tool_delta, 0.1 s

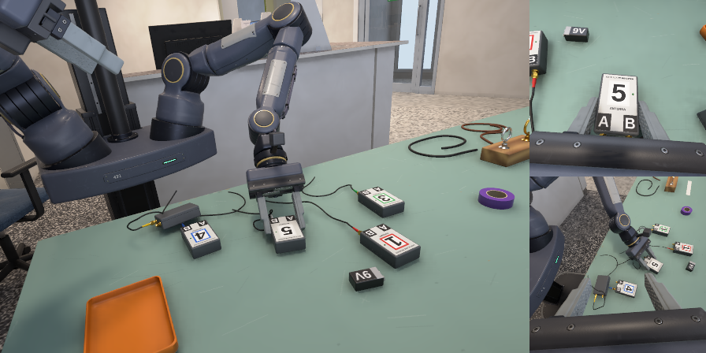R -232 17 476, 49 67 55, 75 0 -66, 74. L 7 340 533, 11 67 -73, -99 0 -15, 54. Camera 362, -4 40 92, 100 9 0

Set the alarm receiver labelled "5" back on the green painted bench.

R500500500 L499499502500500500490
